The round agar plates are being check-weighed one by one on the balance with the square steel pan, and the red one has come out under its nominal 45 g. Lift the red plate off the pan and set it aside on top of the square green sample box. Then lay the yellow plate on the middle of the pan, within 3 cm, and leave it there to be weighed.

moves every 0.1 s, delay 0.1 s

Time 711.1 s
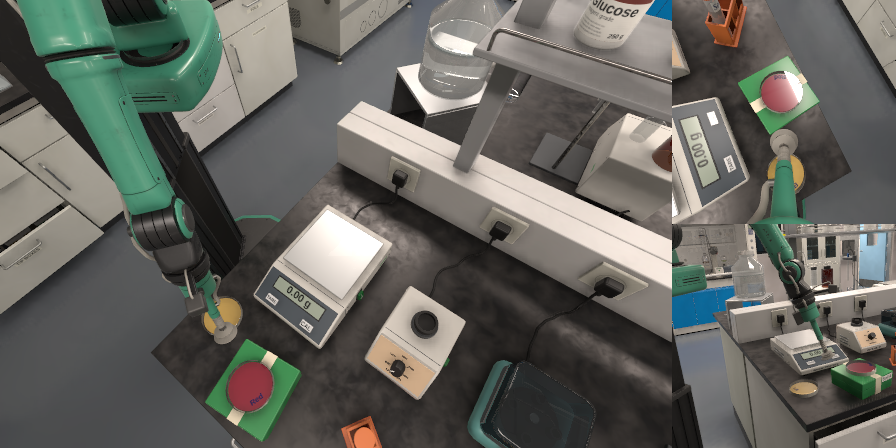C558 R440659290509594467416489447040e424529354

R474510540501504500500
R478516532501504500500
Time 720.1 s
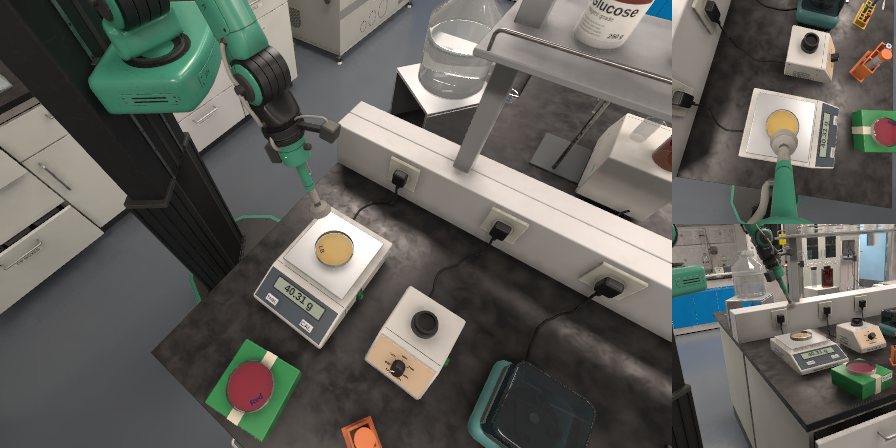C558 R488633341526594478461489409040e435505386

hold
hold
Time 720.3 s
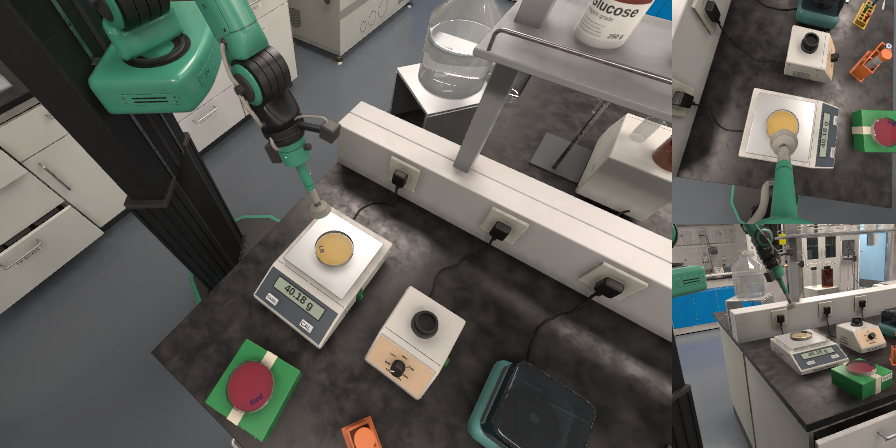C558 R488633341526594478461489409040e435505386

hold
hold
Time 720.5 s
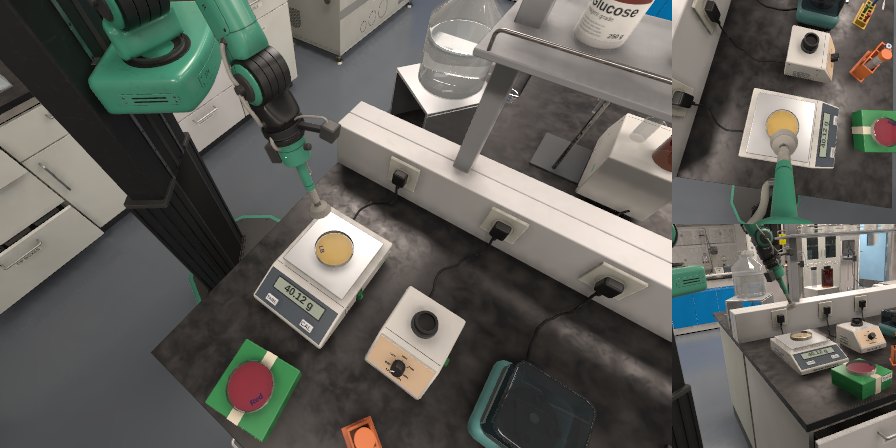C558 R488633341526594478461489409040e435505386

hold
hold
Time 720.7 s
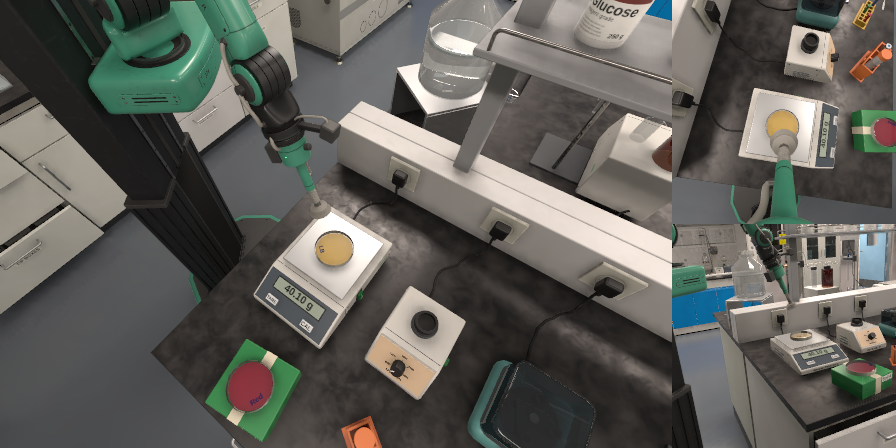C558 R488633341526594478461489409040e435505386

hold
hold
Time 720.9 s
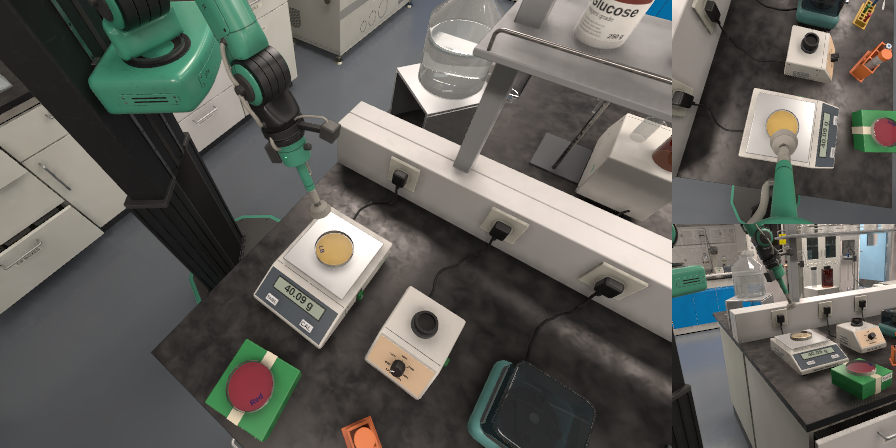C558 R488633341526594478461489409040e435505386

hold
hold
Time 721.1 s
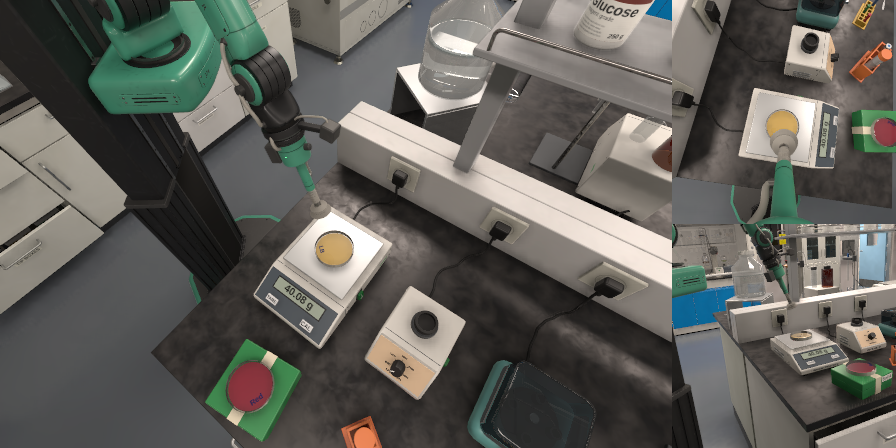C558 R488633341526594478461489409040e435505386

hold
hold
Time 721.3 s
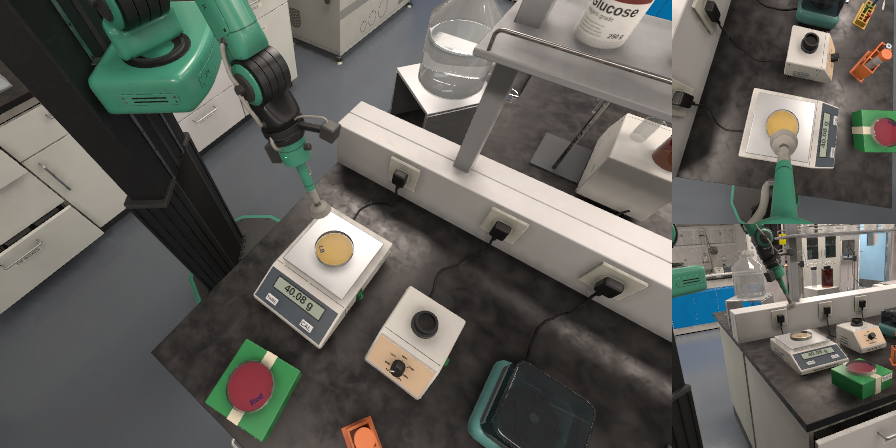C558 R488633341526594478461489409040e435505386

done
